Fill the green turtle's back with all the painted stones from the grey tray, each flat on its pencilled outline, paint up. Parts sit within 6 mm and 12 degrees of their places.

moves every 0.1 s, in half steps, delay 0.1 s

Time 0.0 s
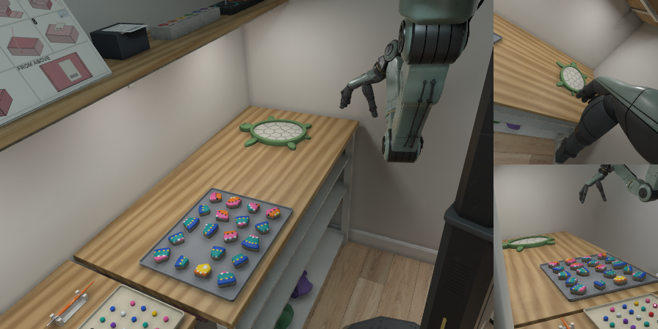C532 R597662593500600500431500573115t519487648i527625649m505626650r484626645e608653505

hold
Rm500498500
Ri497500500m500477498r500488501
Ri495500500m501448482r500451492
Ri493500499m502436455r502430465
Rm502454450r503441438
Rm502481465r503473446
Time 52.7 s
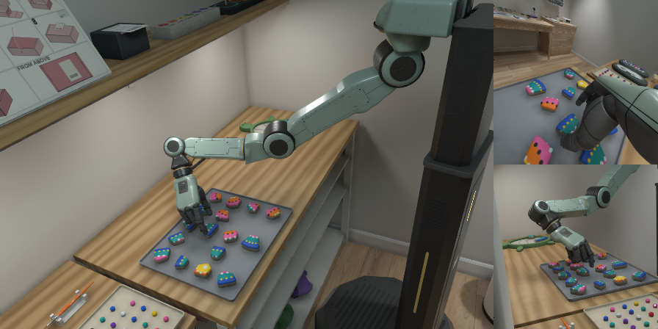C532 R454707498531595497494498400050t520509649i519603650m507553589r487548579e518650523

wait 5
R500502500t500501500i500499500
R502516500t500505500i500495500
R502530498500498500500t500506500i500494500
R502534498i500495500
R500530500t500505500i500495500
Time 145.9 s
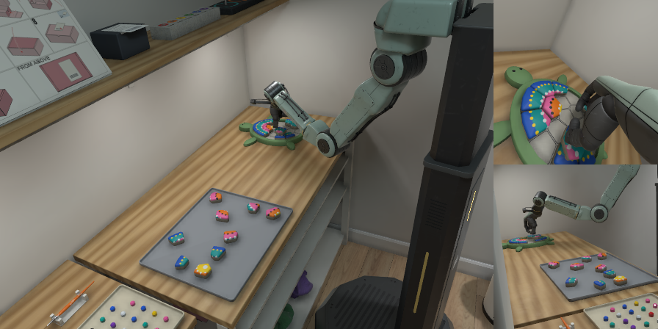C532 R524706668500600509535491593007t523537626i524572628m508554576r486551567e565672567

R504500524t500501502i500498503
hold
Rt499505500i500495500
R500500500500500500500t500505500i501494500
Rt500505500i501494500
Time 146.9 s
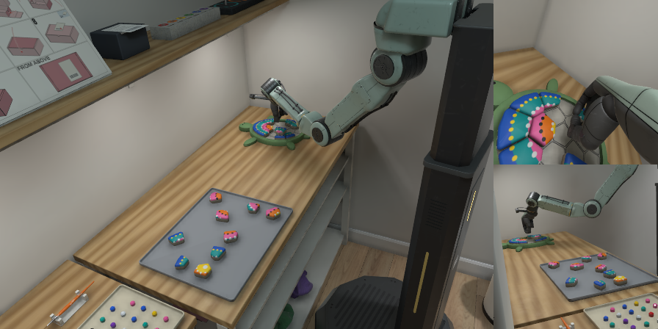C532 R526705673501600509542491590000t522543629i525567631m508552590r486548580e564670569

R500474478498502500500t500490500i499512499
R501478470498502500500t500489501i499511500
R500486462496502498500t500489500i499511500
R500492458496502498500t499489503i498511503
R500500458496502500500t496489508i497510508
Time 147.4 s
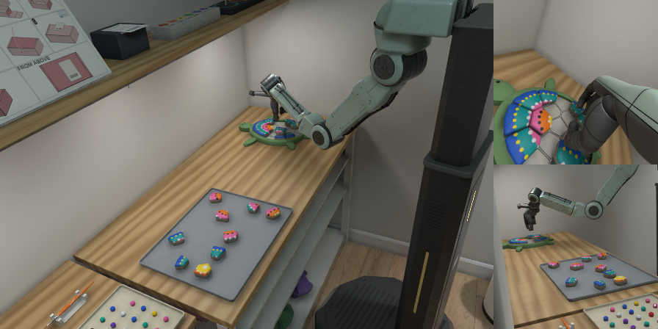C532 R526700665501600507543493590023t522527629i523586630m508552590r486548580e564673565

R502506456494502501500t497490512i497510513
R500508458t498494509
R500510460496502498500t499497505
R501508466496502498500
R501506474
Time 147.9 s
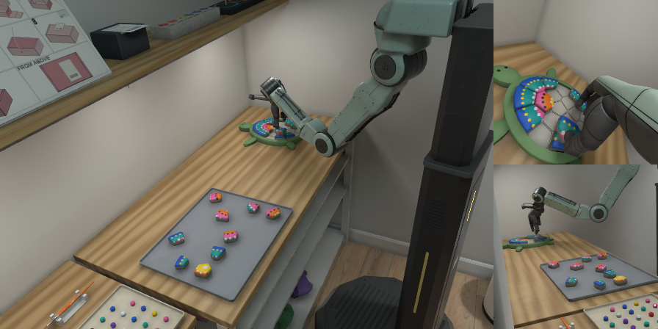C532 R526702654501600504545496589041t519515642i519598644m508552590r486548580e566677559

R500504484498502500500t501499501
R499502490
R499502494498500500500
hold
hold
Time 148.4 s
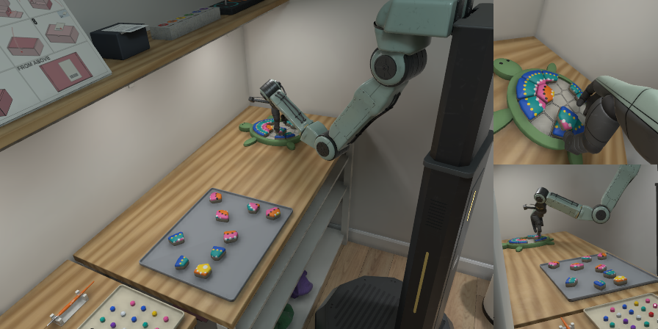C532 R526702650501600502546497589042t519514643i519598644m508552590r486548580e566678558

hold
hold
R498514500t500502496i500498497
R498526502t501505491i501495492
R500532500i501495492
R500528500t502504492i502496492
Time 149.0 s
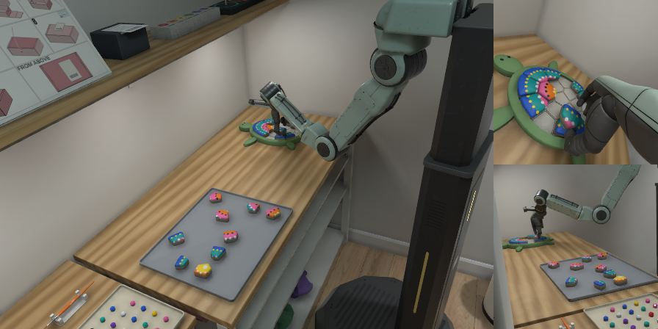C532 R526707650501600502546497589035t520519635i520593637m508552590r486548580e567678557

R500520500t502504493i502496493
R500510500t501504495i501496495
Rt501504497i501496498
Ri500495500
R500500500t500502500i500495500
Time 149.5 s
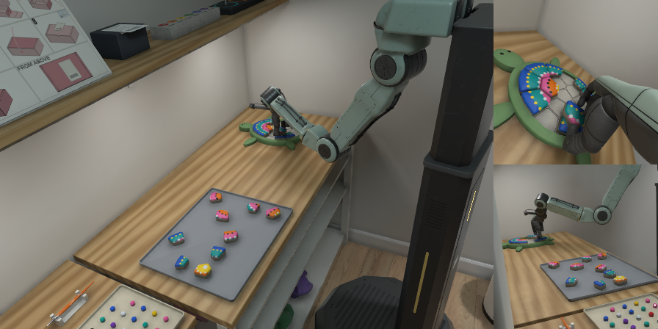C532 R526710650501600502546497589025t522525628i522586630m508552590r486548580e568679556

Rt499497501i500495500
Rt500501500i501497499m500500499r500500499
Rt500504499i500497499m500500497r500500497
R500500500m500499496r500500496
R500494500t500505499i500495499m500500496r500500496
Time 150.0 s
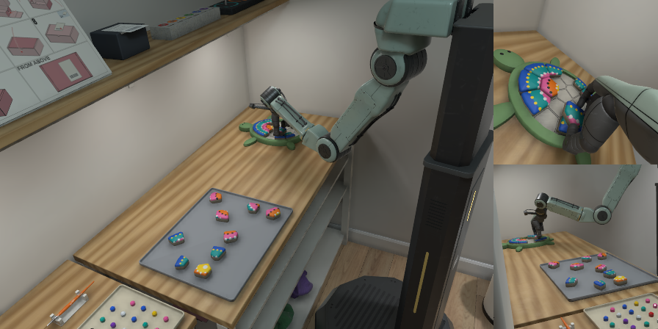C532 R526710650501600502546497589024t522525629i522585631m508552587r486548577e568679556

R500486500i501494498m500500496r500500497
R500472500t500505499i501492498m500500496r500500497
R500460502t500506498m500500496r500501497
R501460514500498500500t500507497i501492497m500500496r500501497
R501468530502494500500t501506498i501494498m500500497r500501497
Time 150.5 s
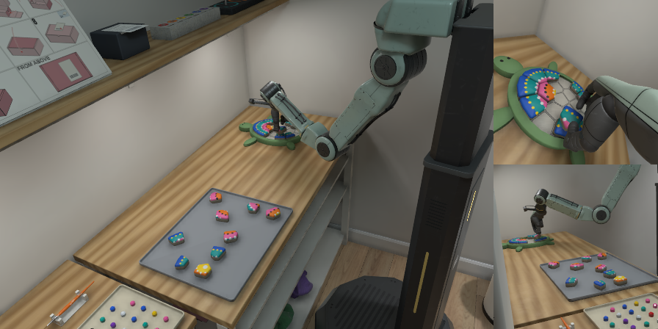C532 R526702651501600503545497589015t522531627i524578629m508552581r486549572e566677559

R503478550504490500500t501505499i501495499m500501497r500501497
R504486566504486500500t500498502i500500502m500500510r500499509
R506504582504484500500t499500502i500499503
R507518594506482501500t499502502i500498502r500499508
R507526588508482503500i500496501
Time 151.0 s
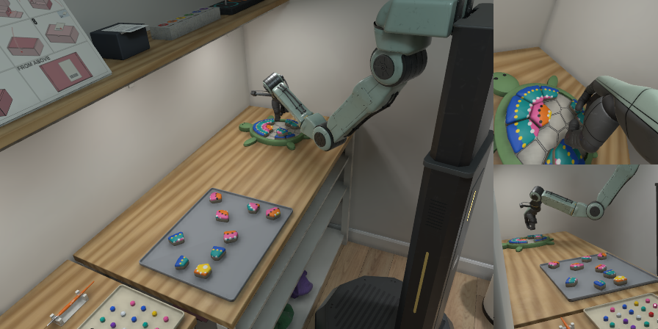C532 R527701671501600506533494594010t522534629i524574631m508552589r487548580e566671569

R507528574508484503500t500505500i500495500
R505526554506488501500t500505500i500495500
R504520536504492502500i501495500
R500512518i501495500
R501506506t500503500i501495500
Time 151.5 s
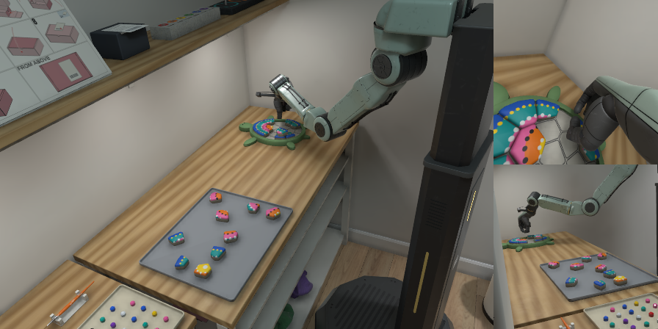C532 R528707684499600509524491597000t522540629i525567631m508552589r487548580e568668575

Rt500504500i500496500
Rt500505500
Rt500505500
Rt500505500
Rt500505499
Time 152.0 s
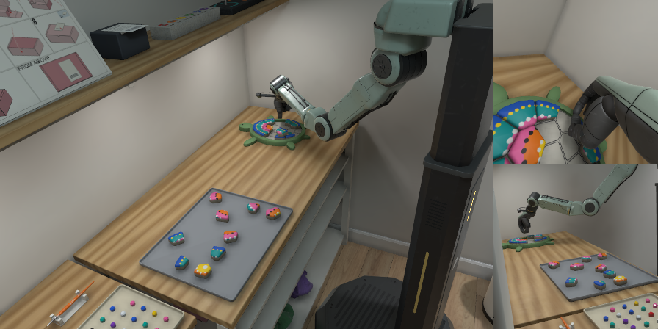C532 R528707685499599510524491597000t522546629i525563631m508552589r487548580e568668575

Rt500502498i500497498
R500498500t501502498i501496498m500500499r500500499
R500492500t500495503i499504503
R500482500t498481511i496520510
R500472500t497472513i495532512m500500501r500500501
R500466500t497474509i496526507r500500501
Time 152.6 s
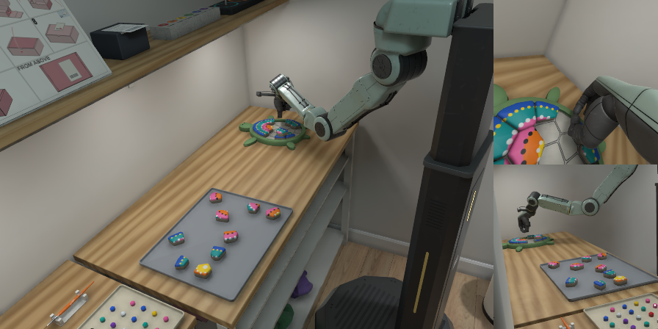C532 R528704685499599510524490597009t521536636i523575638m508552589r487548579e568667575

R500476500t498484504i498516503
hold
hold
hold
Rt498500500
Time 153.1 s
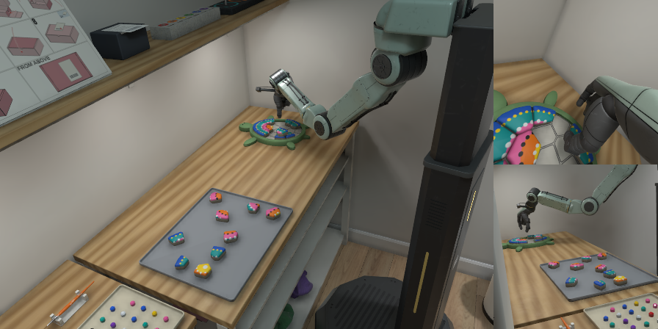C532 R528700685499599510524491597041t519515643i519598644m508552590r487548580e567667576

Rt499497502i499504503
Rt501490504i500513505
Rt500480505i500519505
Rt501478503i501520502
Rt500484500
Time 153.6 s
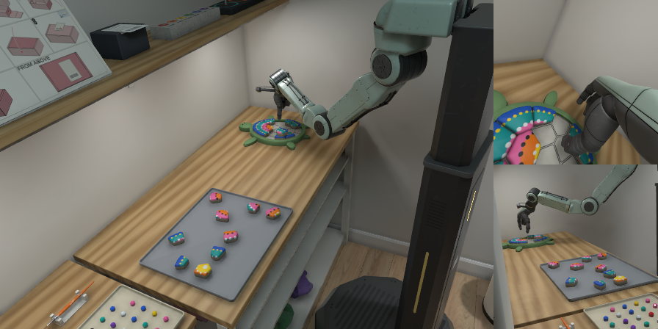C532 R528700685499599510524491597066t518499648i519616649m508552590r487548580e567667576

Rt502492499i501506499
hold
hold
R498492484500506500500t500506501i500499500
R497486466498514500500t500510501i500495501
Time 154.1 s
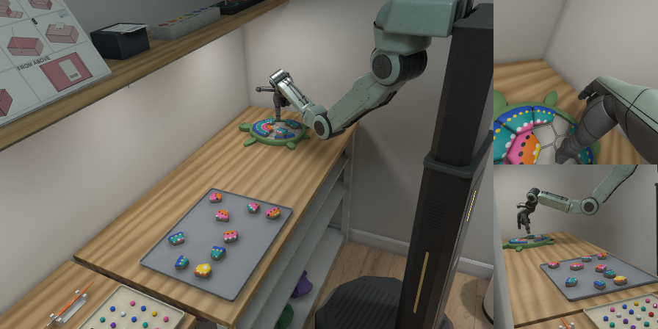C532 R528700683499600510525491596081t520488648i520624649m508552590r487548580e567667575

R495482446496524498500t500512501i500492502
R495482428494530499500t500511500i500491501
R493488410494538499500t499510500i499490500
R492494398492544499500t499510500i499490500
R493500406492542499500t500506500i500490500
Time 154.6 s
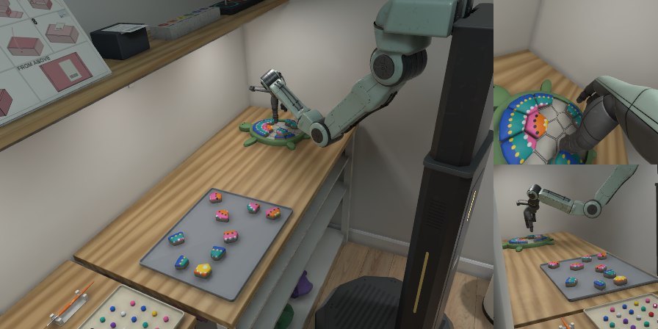C532 R527696662501600506554495584056t519506649i519610650m508552590r487548580e562671567

R494508422492534501500t500505500i500490500
R496512442494526501500t500504500i500496500
R498510458496518498500i500496500
R500506478496510498500t501500500i500498500
R499502492t500504500i500493500m500500498r500500498
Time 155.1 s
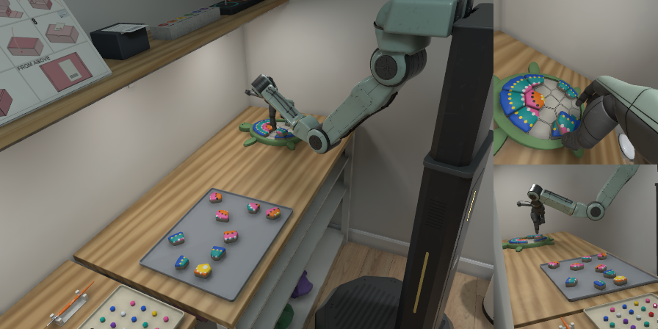C532 R526698648501600502571498571045t520512649i519600650m508552590r487548580e560672562

Rt500501500i500499500m500501500r501500500
Rt500505500i501496500m500500499r500500499
Rt500499500i500502500m500500501r500500501
Rt500499500
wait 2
R500516500t500502500i500498500
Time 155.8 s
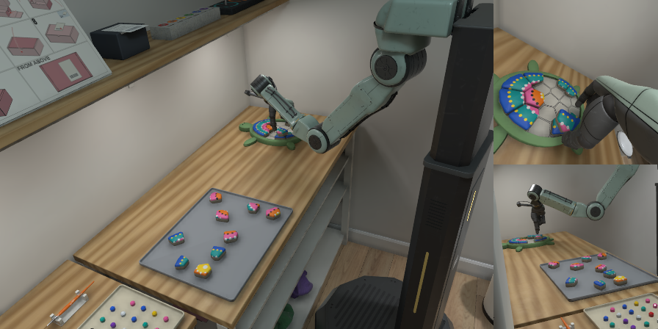C532 R526698648501600501571498571043t520514649i519598650m508552589r487548580e560672562

R500530498t500505500i500495500
R500534498
R500530500t500505500i500495500
R500522500t500504500i500495500
R500514500t500504500i500495500
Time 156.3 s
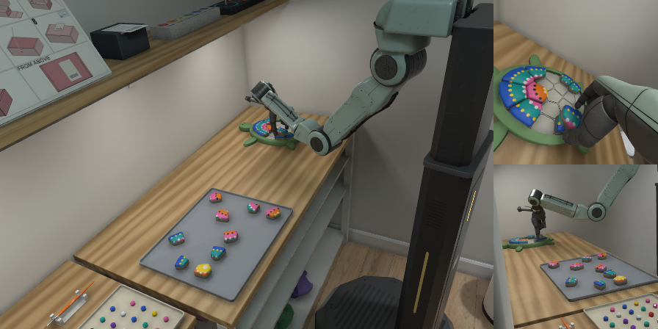C532 R526706647502600501571498571033t519520649i520592650m508552589r487548580e561674561

Rt500504500i500494500
Rt500504500i500494500
Rt500504500i500494500
Rt500500499i500498500
Rt501505499i501494499m500500499r500500499
Rt501512498i502488497m500500496r500500496
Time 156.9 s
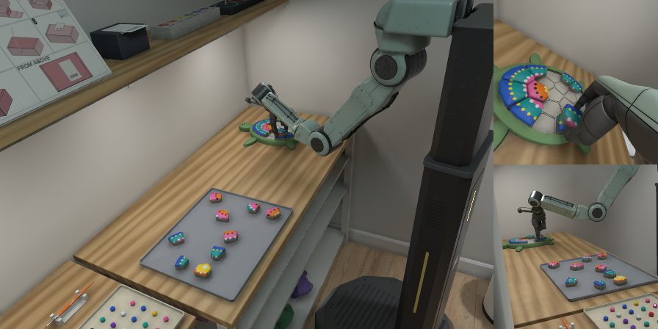C532 R526707648501600501571498571028t519523649i520586650m508552589r487548580e561674561

Rt501516497i502484496
R500492500i502486497m500500496r500500496
R500484500t501517497i501486497m500500496r500500497
R500470500m500500496r500500497
R500462502i502485497m500500496r500500497
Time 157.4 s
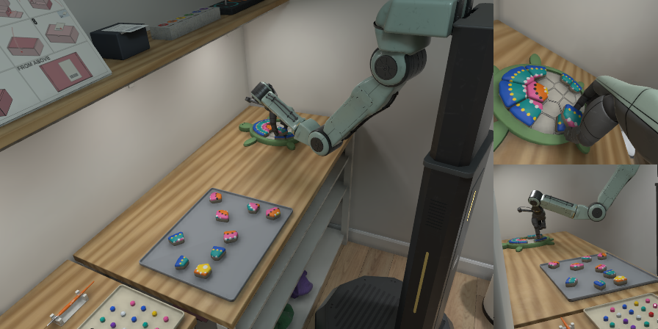C532 R526705647501600501571498571025t519524648i520585650m508553583r487548574e561673561

R500460516502494498500t502516497m500500496r500501497
R501464532504486498500
R501474550506478495500m500500497r500501497
R503486568508470495500
R502500586512462495500m500501498r500501498
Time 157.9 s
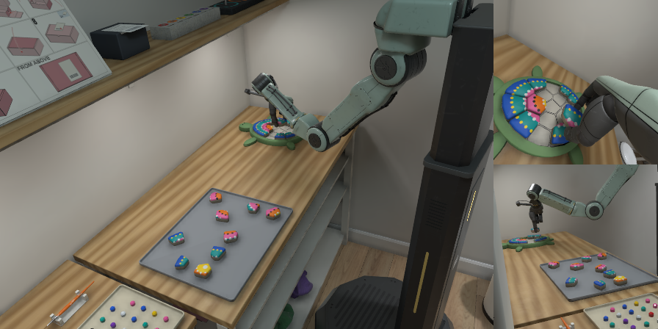C532 R526696656504600504561494579025t519524648i520585650m508553578r487550570e560671566

R504514598514456495500
R505526592514458495500m500501499r500502499
R505528576512464497500
R503526556510474499500
R500520538508482501500
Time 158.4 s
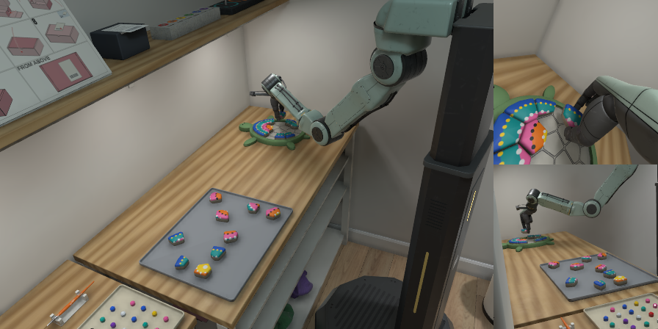C532 R527701680505599515529484594026t519524648i520585650m508554576r487552568e566669571

R500510520506490501500
hold
hold
hold
hold
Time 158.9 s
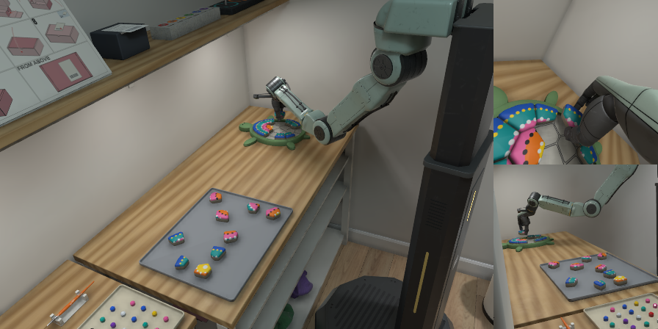C532 R527703684504598519523481595026t519524648i520585650m508554576r487552568e567670571

R500510500502500502500
R502522500
R502526500502500500500
R500524500502502500500
R500520498
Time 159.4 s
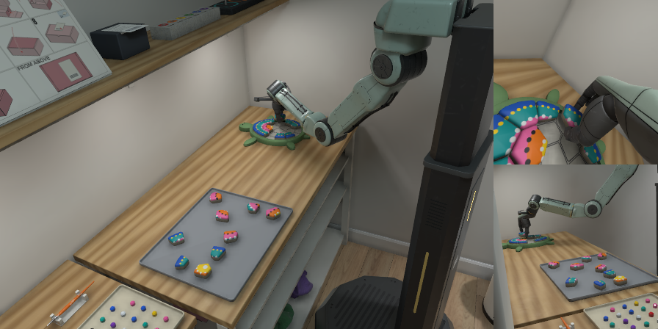C532 R527707684504598520523480595026t519524648i520585650m508554576r487552568e567671570

R500516498
R500510500
R500506500
hold
hold
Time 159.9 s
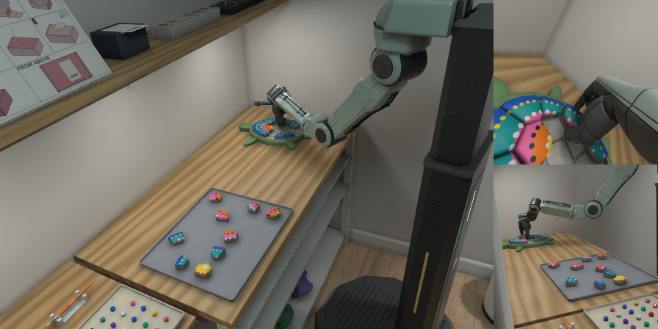C532 R527711684504598520524480595026t519524648i520585650m508554576r487552568e568671570

hold
R500500500t501508499i501492499
Rt500501500i500499500
R500500502t500499500i500501500
R500498502
R500492502t500499500i500501500
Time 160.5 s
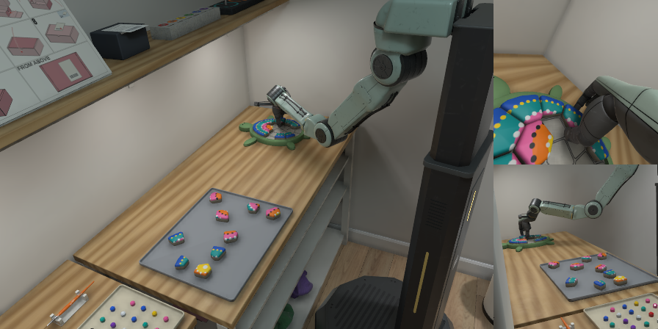C532 R527711684503598520524479595028t519523649i520587650m508554576r487552568e568671570

R500484502i500501500m500500501r500500501
R500472500t500495500i500506500m500499504r500498504
R500460496500498500500t500492500i500509500m500500507r500497507
R494462480500490500500t500494500m500500507r500497508
R488472463498482500500t500498500m500500507r500499506
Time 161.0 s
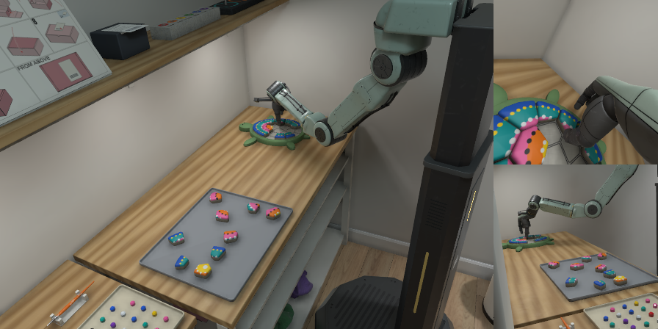C532 R527704684503598521522479595037t519517649i520594650m508553581r487549573e568671570

R480482442498472500500m500499506r500500505
R473486426496462500500m500499505
R467492407496450498500
R459494391496442498500
R456498384496438500500
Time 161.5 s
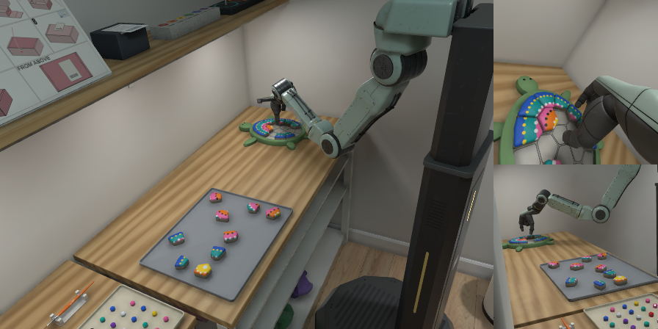C532 R520700664497598518487481597038t519516649i520596650m508552589r487549579e575682556

R456500384494438501500
R456502384494438499500
R457500386494436499500
R457502386494436497500
R457502386496438496500
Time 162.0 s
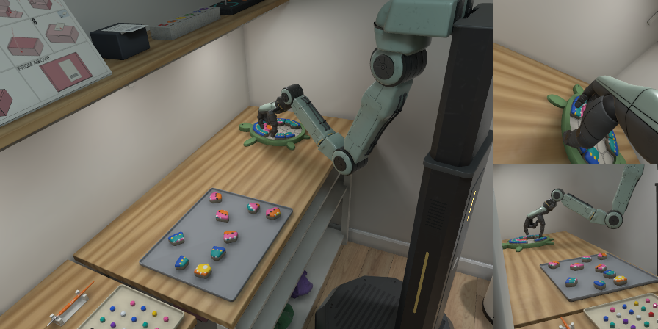C532 R508699632490599511435485574038t519516649i520596650m508552589r487549579e581688543

R454504384496438498500
R454504384494436499500
R454504384496436496500
R454504384496438496500
R454506384496438496500
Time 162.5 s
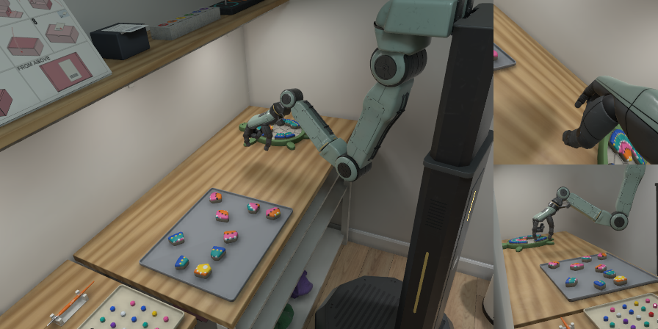C532 R495700599489599504404489525038t519516649i520596650m508552589r487549579e581689538

R454506384498436496500
R454508384498438496500
R452508384498438496500
R452510384498438496500
R454508384500438496500
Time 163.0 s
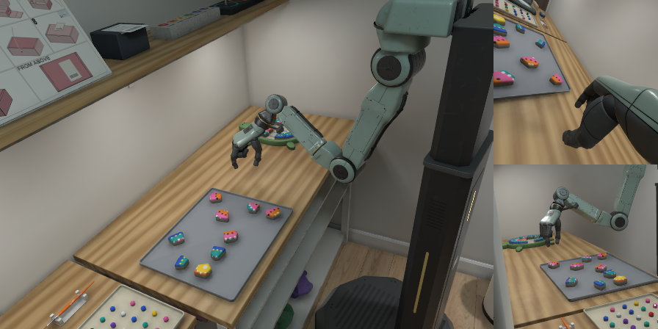C532 R483702567493600498406493468038t519516649i520596650m508552589r487549579e573687537

R454510382500436496500
R452510382500436496500
R452510382500438498500
R454508384500440498500
R462504397500448498500
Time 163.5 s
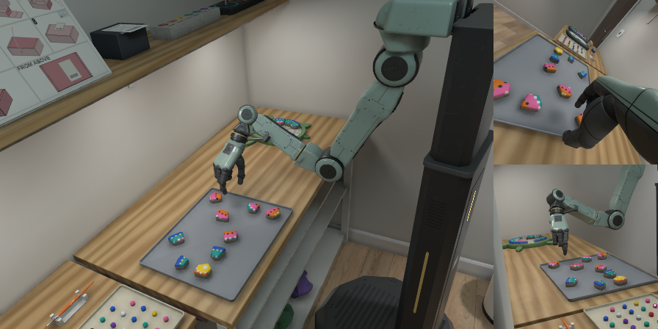C532 R471705535498600498440497420038t519516649i520596650m508552589r487549579e557682533

R470502417500456498500
R476508438500466500500
R482512456500476500500
R492508477
hold
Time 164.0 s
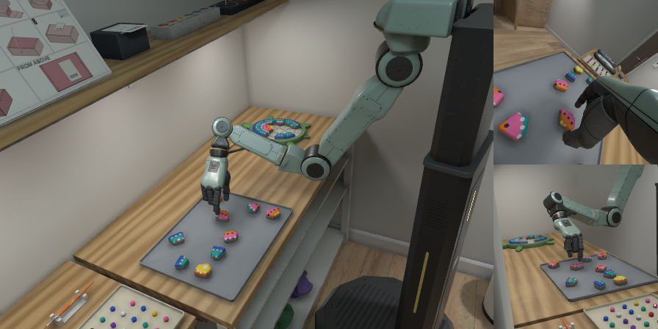C532 R464707517500600499470499405038t519516649i520596650m508552589r487549579e548677529

R500500500
R500500500500500500500
hold
hold
R500516500t500503500i499497500
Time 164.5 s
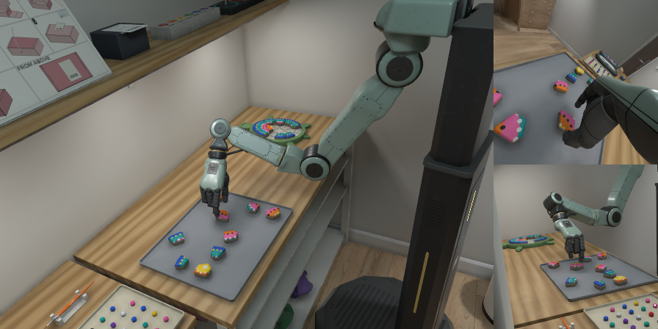C532 R464707517500600499470499405038t519516649i520596650m508552589r487549579e548677529

R500530502500498500500t500505500i499495500
R500534500i500495500
R498530500t500504500i500494500
R500524500t500504500i500494500
R500512500i500494500
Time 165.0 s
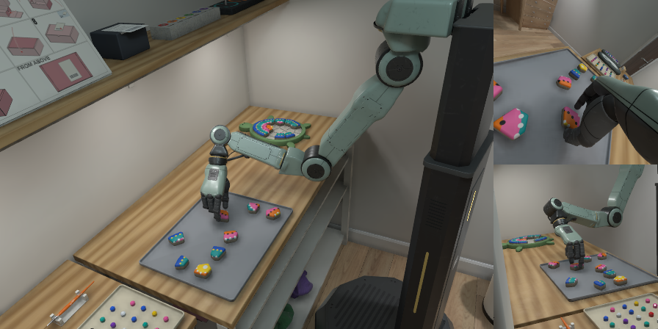C532 R464714517500600498471499404030t519522649i519589650m508552589r487549579e549678529

R500504500t500504500i501494500
Rt500504500i501494500
Rt500504500i501494500
Rt500502500i500496499
Rt501508499i501491498m500500497r500500498
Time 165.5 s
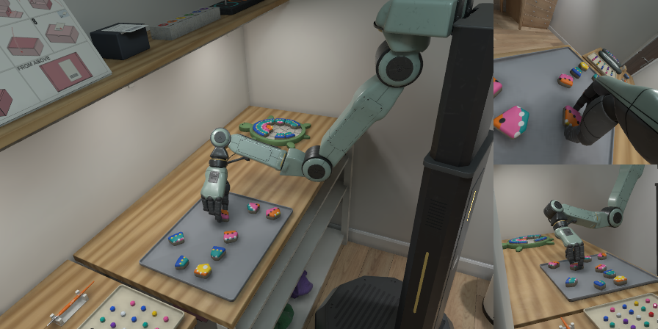C532 R464715517500600499471499404023t519525649i520583651m508552589r487549579e549678528

Rt502514497i502486496m500499496r500500496
Rt501516496i502485496
R502494500t501517496i502484496m500500496r500500497
R502484500m500500496r500500497
R500470500m500500496r500500497
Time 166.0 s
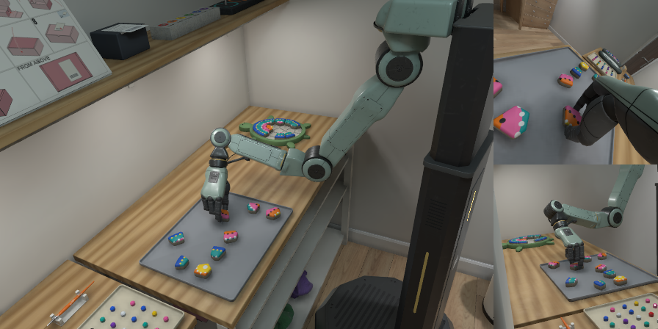C532 R464714517500600499471499404021t519526648i520581650m508552584r487549575e549678528

R500460504m500500496r500500497
R506458518498508500500m500500496r500501497
R511462535496516500500
R522472558496524500500m500501497r500501497
R528480578496532502500
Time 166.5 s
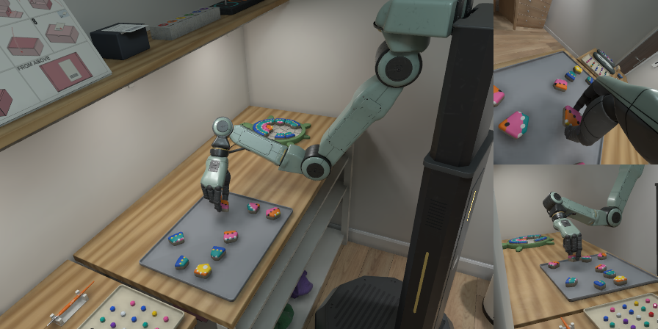C532 R466704522499600497463497407021t519526648i520581650m508552578r487550570e551679532

R534488597494540503500
R541492613494546503500t502516497m500501499r499502498
R544494620494550505500
R544494620496550504500
R544494620496550504500
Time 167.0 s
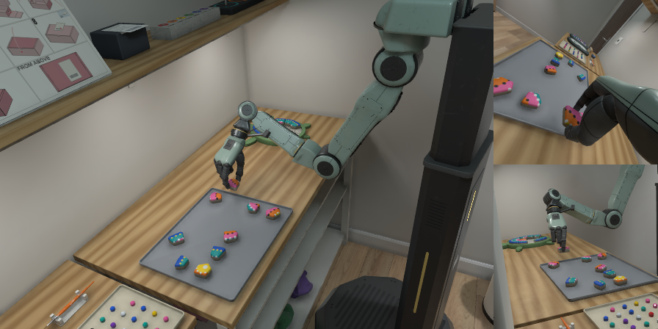C532 R476702551493599493428490431022t520526648i520581650m508554576r486552567e566684540

R544494620496552504500
R542494620499552506500
R542496618499550506500
R544498620499550506500
R544498620501552506500
